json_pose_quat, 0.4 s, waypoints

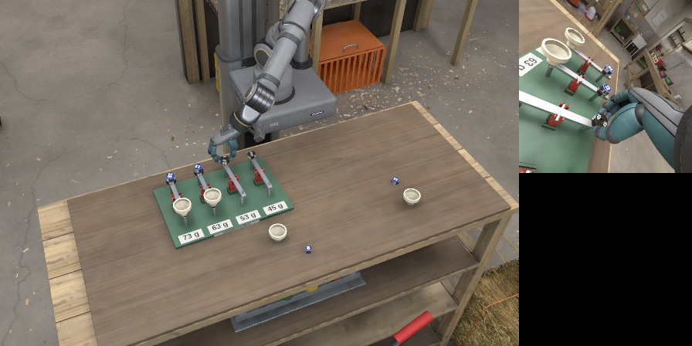R 373 -277 101, 2 2 -100, -28 -96 -3, 19, tips 12 24 104, 20 56 105, 5 55 105. Base. Camera 1426 -585 1160, -65 25 -72, 37 93 -1
{"arm": {"position": [0.373, -0.277, 0.101], "rotation": [0.013, -0.990, 0.143, -0.008], "gripper": 0.019, "thumb": [0.012, 0.024, 0.104], "index": [0.020, 0.056, 0.105], "middle": [0.005, 0.055, 0.105]}, "base": [0.000, 0.000, 0.000]}

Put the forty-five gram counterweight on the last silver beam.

{"arm": {"position": [0.372, -0.277, 0.089], "gripper": 0.004, "thumb": [0.013, 0.036, 0.101], "index": [0.019, 0.049, 0.103], "middle": [0.005, 0.049, 0.103]}}
